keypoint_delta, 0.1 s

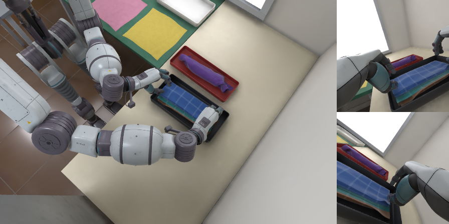R 186 967 324, 33 90 29, 59 -44 68, 30, tips 21 33 153, 30 83 155, 6 84 154. L -17 962 474, 52 85 5, -63 42 -65, 25, tips 21 -35 153, 30 -81 155, 6 -81 155. Base. Camera 1047, 0 94 34, 100 0 0

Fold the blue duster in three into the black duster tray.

R496489495498503498503499504t500500500i500500500m500500500 L496490496498502496503498502t500501500i500499500m500499500 B500500500
